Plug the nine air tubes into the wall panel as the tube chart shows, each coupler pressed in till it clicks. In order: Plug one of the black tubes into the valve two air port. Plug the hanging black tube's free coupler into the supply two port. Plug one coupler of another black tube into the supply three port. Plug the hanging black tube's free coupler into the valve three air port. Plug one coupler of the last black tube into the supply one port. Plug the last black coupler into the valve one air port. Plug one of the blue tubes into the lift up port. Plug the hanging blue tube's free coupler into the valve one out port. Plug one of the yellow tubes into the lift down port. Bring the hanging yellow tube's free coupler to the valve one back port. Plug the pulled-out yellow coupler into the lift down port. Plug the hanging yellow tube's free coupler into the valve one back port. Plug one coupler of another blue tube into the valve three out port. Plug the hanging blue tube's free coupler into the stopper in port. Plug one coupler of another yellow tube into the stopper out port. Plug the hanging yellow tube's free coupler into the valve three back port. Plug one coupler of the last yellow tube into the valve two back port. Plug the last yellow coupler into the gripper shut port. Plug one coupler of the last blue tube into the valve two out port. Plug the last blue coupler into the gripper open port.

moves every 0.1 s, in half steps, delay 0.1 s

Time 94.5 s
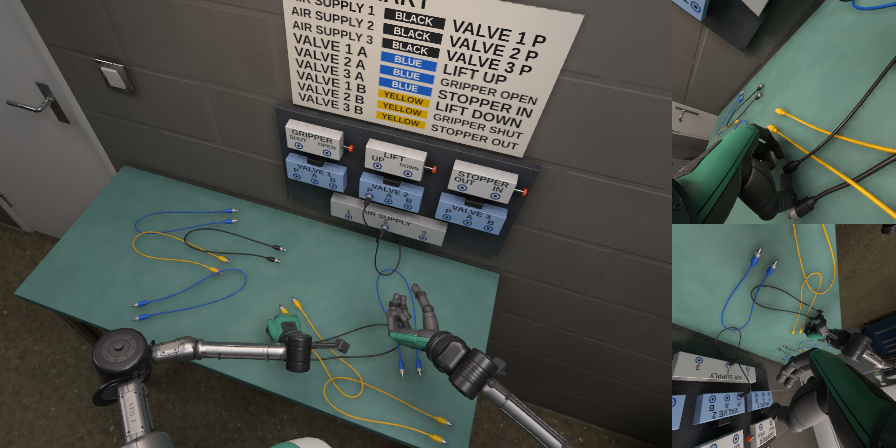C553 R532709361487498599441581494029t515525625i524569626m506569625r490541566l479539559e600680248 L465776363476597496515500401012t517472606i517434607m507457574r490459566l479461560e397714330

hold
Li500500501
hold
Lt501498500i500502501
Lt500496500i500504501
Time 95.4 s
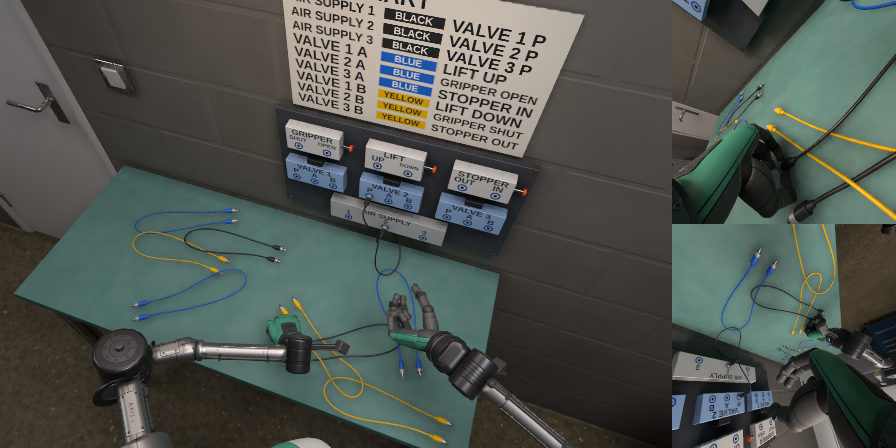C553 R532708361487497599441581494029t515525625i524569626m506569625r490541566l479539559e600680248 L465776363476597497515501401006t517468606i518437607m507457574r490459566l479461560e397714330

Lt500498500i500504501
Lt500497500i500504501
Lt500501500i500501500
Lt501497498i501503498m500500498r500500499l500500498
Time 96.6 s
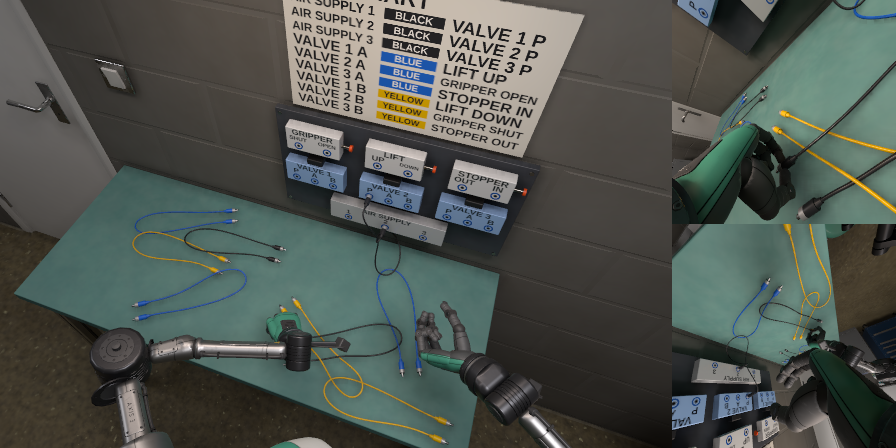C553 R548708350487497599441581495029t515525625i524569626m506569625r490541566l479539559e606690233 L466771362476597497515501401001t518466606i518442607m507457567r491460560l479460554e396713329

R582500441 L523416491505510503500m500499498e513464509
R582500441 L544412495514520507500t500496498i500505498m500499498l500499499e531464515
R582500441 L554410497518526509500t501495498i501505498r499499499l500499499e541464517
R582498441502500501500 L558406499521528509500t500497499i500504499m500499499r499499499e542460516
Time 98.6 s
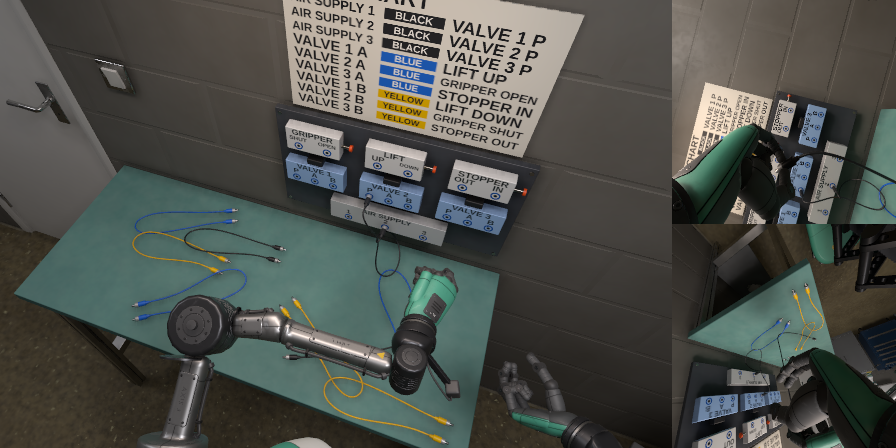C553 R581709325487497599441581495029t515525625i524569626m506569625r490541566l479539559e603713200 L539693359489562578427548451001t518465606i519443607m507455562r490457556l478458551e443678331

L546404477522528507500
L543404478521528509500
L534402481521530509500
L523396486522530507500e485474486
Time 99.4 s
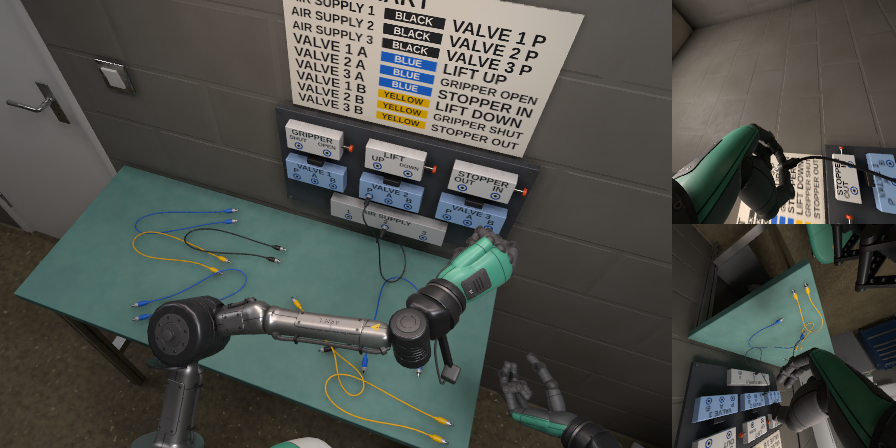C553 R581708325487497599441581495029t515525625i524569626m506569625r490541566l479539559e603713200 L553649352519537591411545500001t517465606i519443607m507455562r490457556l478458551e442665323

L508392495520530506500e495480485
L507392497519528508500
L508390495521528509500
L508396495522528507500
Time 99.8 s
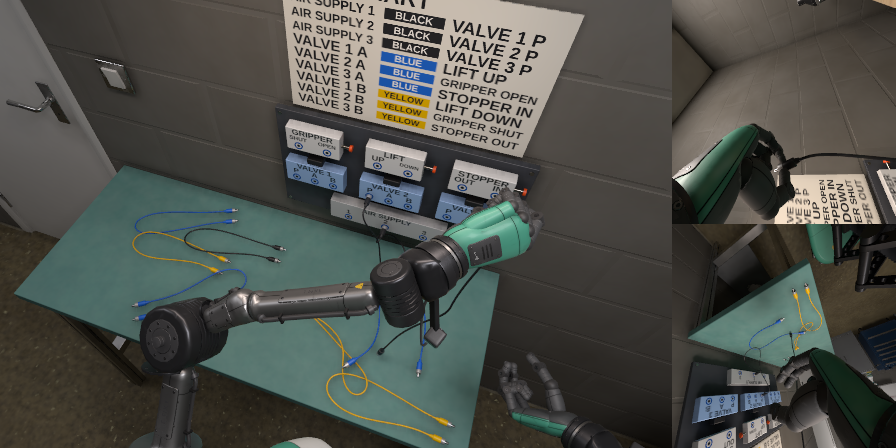C553 R581708325487497599441581495029t515525625i524569626m506569625r490541566l479539559e603713200 L556628351534526590411539523001t517465606i519443607m507455562r490457556l478458551e441660320

L505410496518526505500
L504430498514520504500
L503462499508510503500
hold
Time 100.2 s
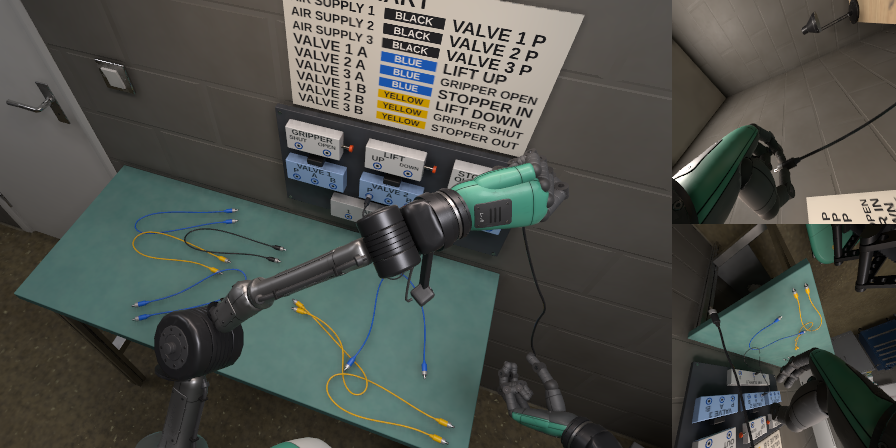C553 R581709325487497599441581495029t515525625i524569626m506569625r490541566l479539559e603713200 L558608350550517585415530544001t517465606i519443607m507455562r490457556l478458551e448658316

L500498500t501493498i501508496
Lt501496499i500505497
Lt501497500i500504498
Lt501497499m500500501l500501501
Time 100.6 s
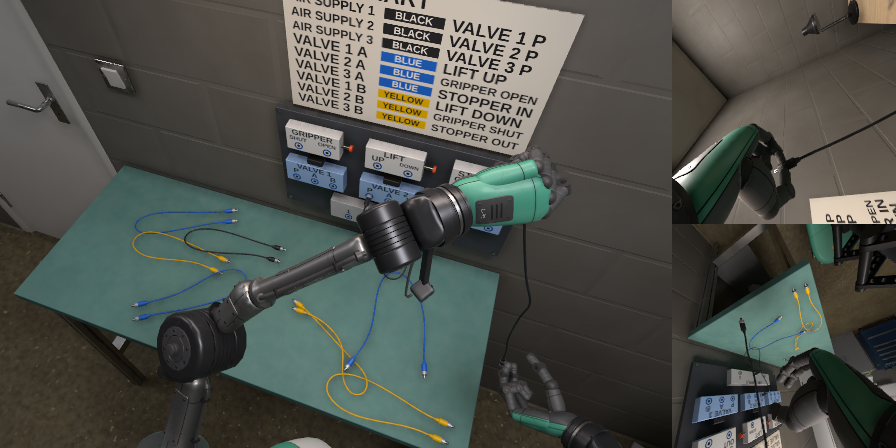C553 R581709325487497599441581495029t515525625i524569626m506569625r490541566l479539559e603713200 L558607350550516585415530544001t518465606i518443607m507455562r490457556l478458551e449658316

hold
hold
hold
L497498501
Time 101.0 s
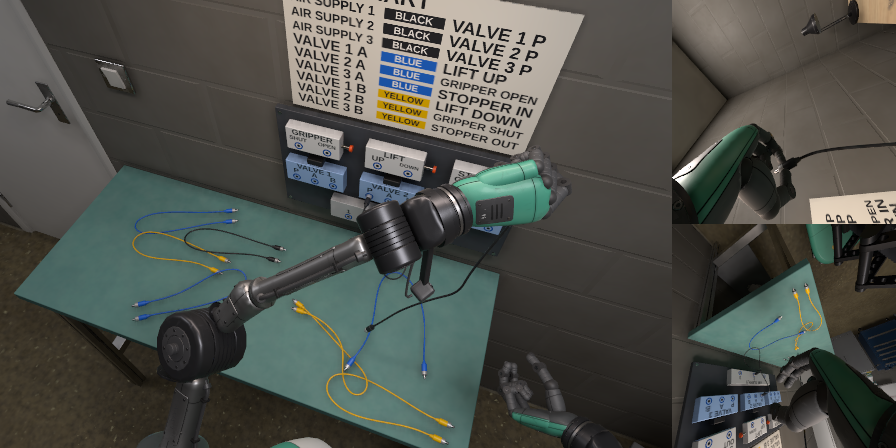C553 R581709325487497599441581495029t515525625i524569626m506569625r490541566l479539559e603713200 L558607350550516585415530544002t518466607i518443607m507455563r490457556l478459551e449658316

hold
hold
L500500500
hold
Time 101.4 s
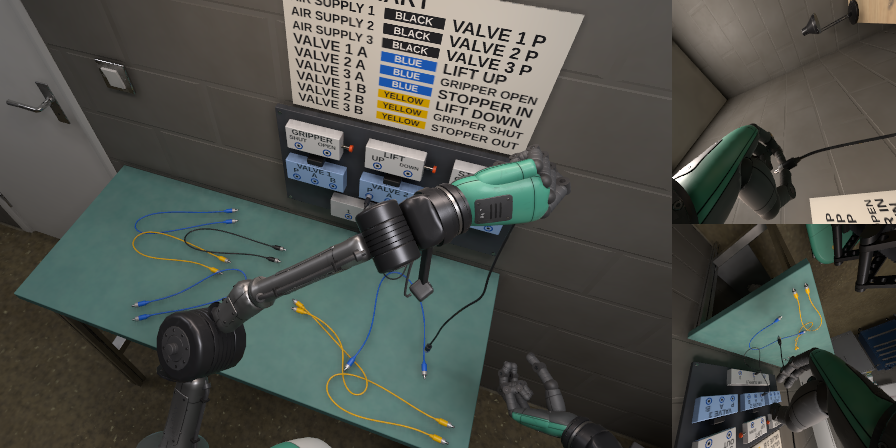C553 R581708325487497599441581495029t515525625i524569626m506569625r490541566l479539559e603713200 L558607350550516585415530544002t518466607i518443607m507455563r490457556l478459551e449658316

hold
hold
hold
hold
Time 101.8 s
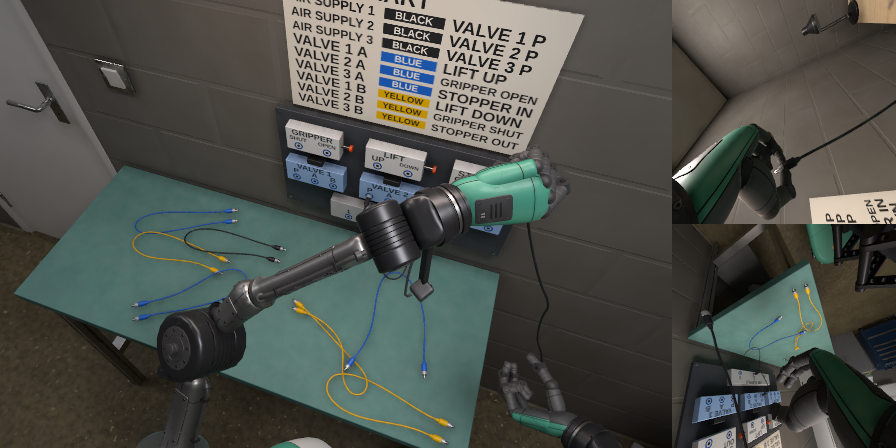C553 R581709325487497599441581495029t515525625i524569626m506569625r490541566l479539559e603713200 L558607350550516585415530544002t518466607i518443607m507455563r490457556l478459551e449658316

hold
hold
hold
hold
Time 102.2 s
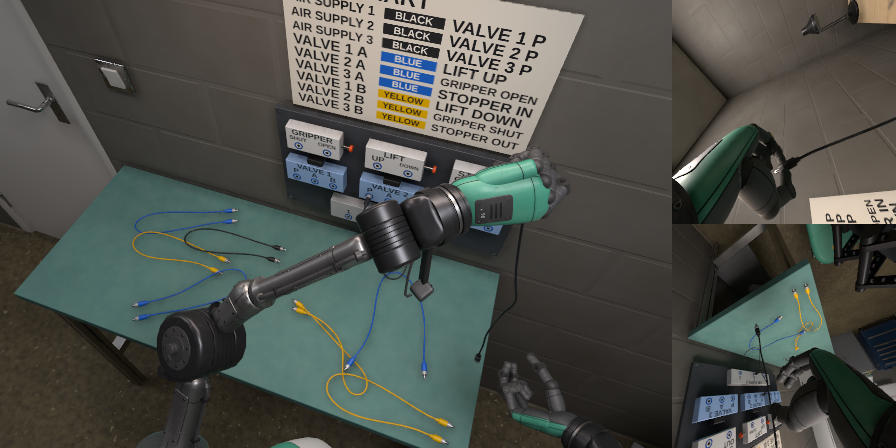C553 R581709325487497599441581495029t515525625i524569626m506569625r490541566l479539559e603713200 L558607350550516585415530544002t518466607i518443607m507455563r490457556l478459551e449658316

hold
hold
hold
hold
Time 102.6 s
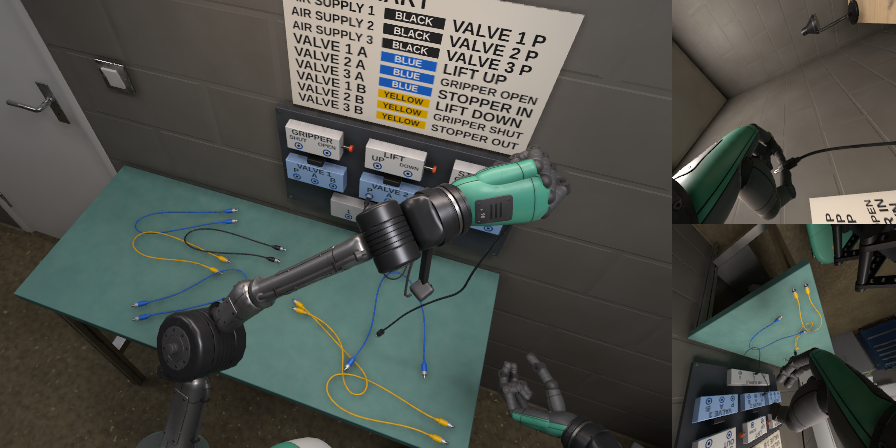C553 R581709325487497599441581495029t515525625i524569626m506569625r490541566l479539559e603713200 L558607350550516585415530544002t518466607i518443607m507455563r490457556l478459551e449658316

hold
hold
hold
hold
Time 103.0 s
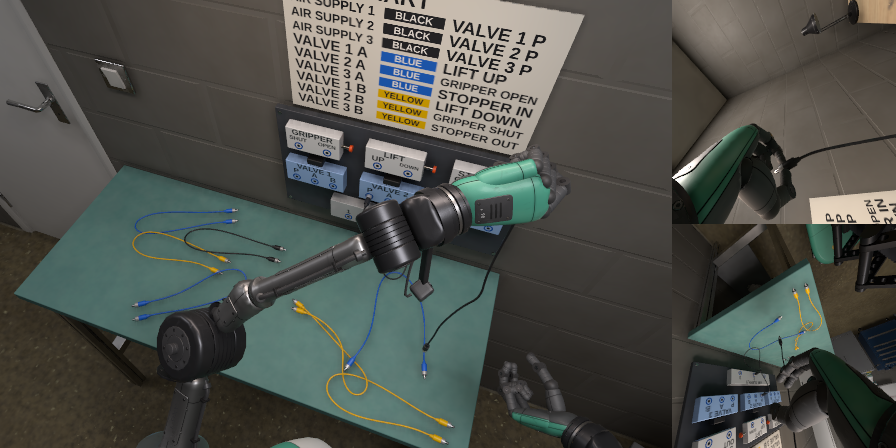C553 R581709325487497599441581495029t515525625i524569626m506569625r490541566l479539559e603713200 L558607350550516585415530544002t518466607i518443607m507455563r490457556l478459551e449658316

hold
hold
hold
hold
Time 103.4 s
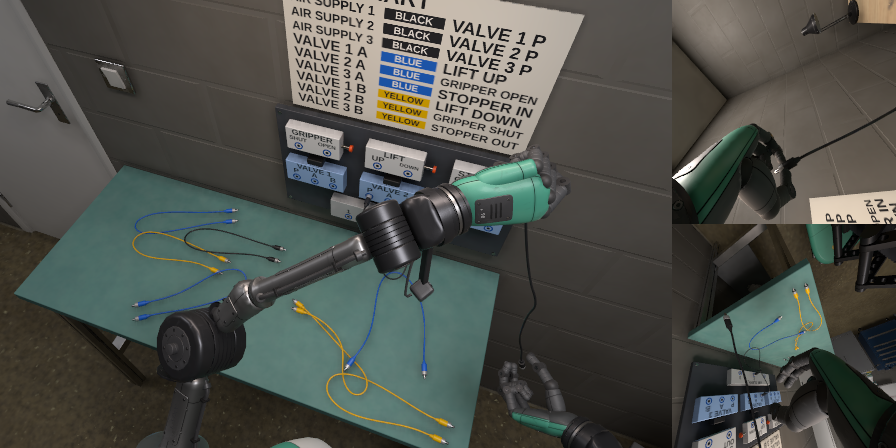C553 R581709325487497599441581495029t515525625i524569626m506569625r490541566l479539559e603713200 L558607350550516585415530544002t518466607i518443607m507455563r490457556l478459551e449658316

hold
hold
hold
hold
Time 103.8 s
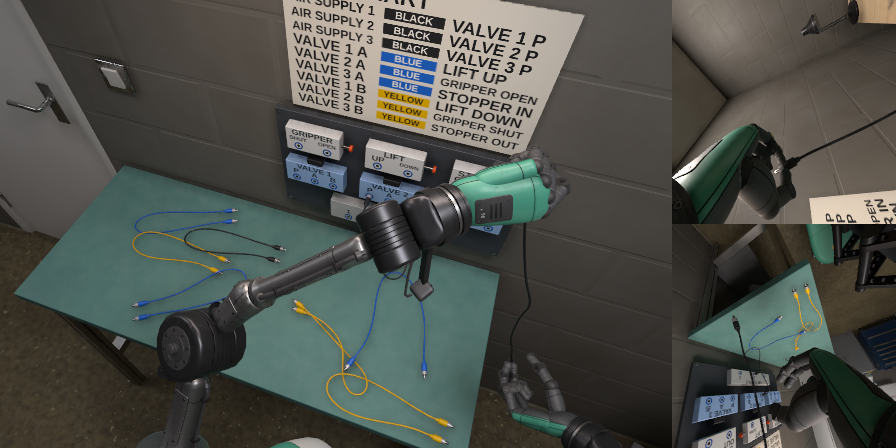C553 R581709325487497599441581495029t515525625i524569626m506569625r490541566l479539559e603713200 L558607350550516585415530544002t518466607i518443607m507455563r490457556l478459551e449658316

hold
hold
hold
hold
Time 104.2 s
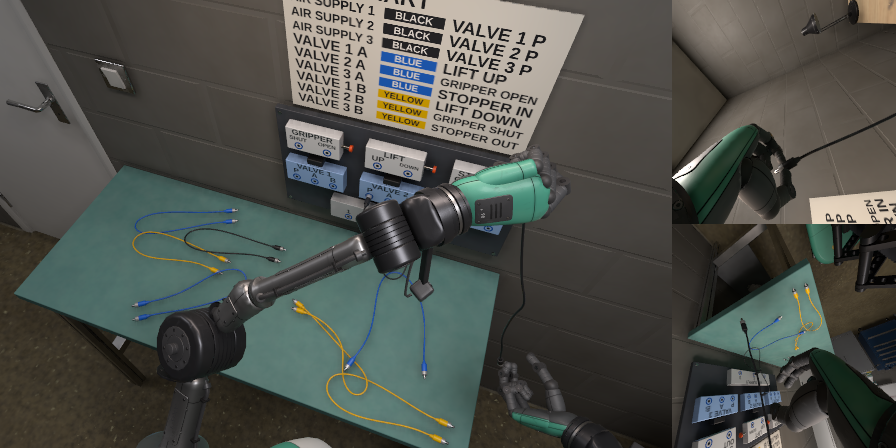C553 R581709325487497599441581495029t515525625i524569626m506569625r490541566l479539559e603713200 L558607350550516585415530544002t518466607i518443607m507455563r490457556l478459551e449658316

hold
hold
Lt500496498l501500500
hold
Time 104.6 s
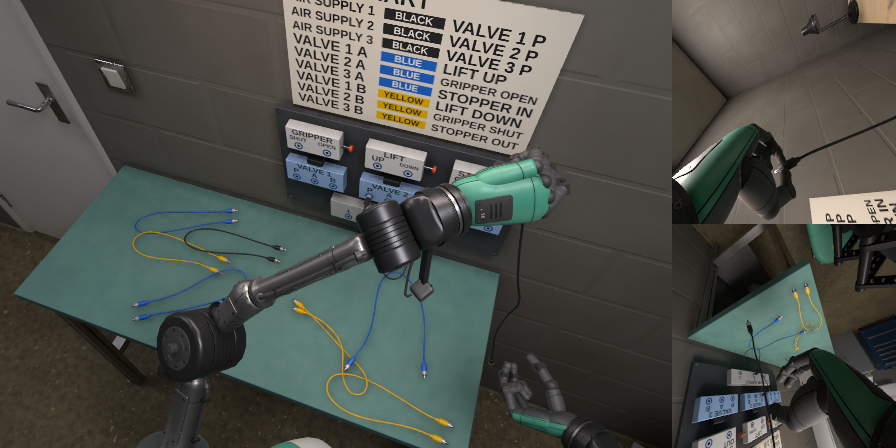C553 R581709325487497599441581495029t515525625i524569626m506569625r490541566l479539559e603713200 L558607350550516585415530544002t518466607i518443607m507455563r490457556l478459551e449658316

hold
hold
hold
hold
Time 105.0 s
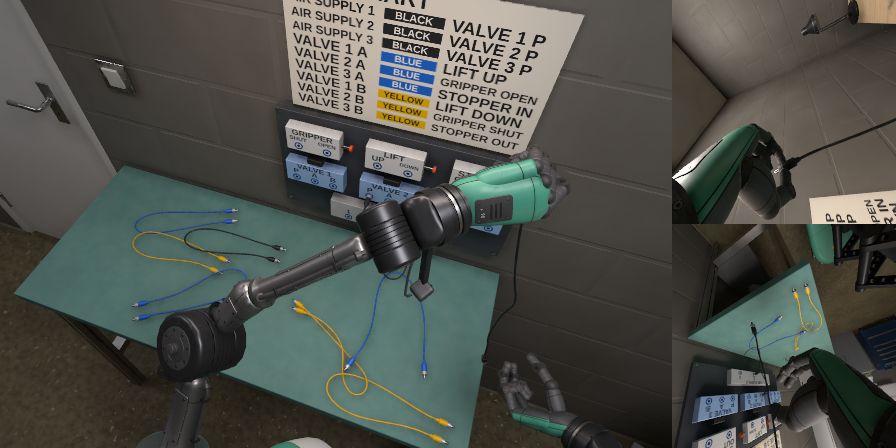C553 R581709325487497599441581495029t515525625i524569626m506569625r490541566l479539559e603713200 L558607350550516585415530544002t518466607i518443607m507455563r490457556l478459551e449658316

hold
hold
hold
hold
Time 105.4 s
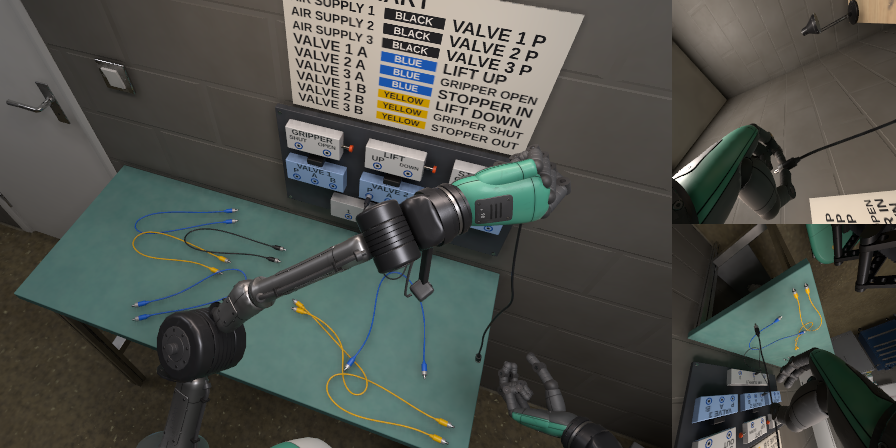C553 R581709325487497599441581495029t515525625i524569626m506569625r490541566l479539559e603713200 L558607350550516585415530544002t518466607i518443607m507455563r490457556l478459551e449658316

hold
hold
hold
hold
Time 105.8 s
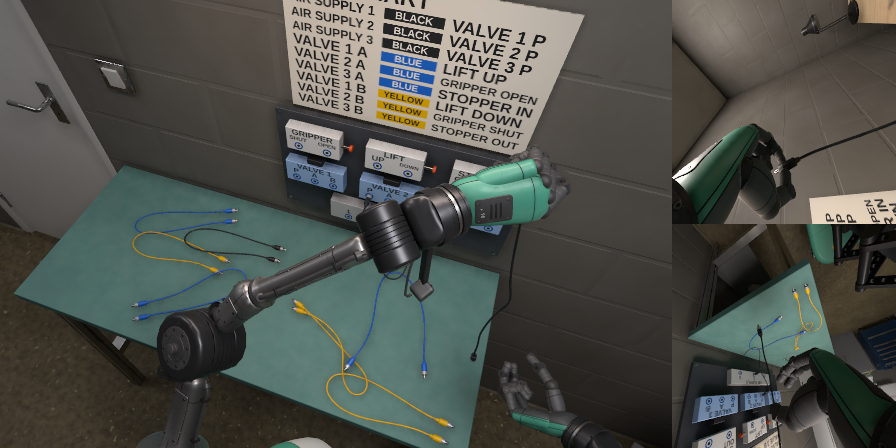C553 R581709325487497599441581495029t515525625i524569626m506569625r490541566l479539559e603713200 L558607350550516585415530544002t518466607i518443607m507455563r490457556l478459551e449658316

hold
hold
hold
hold
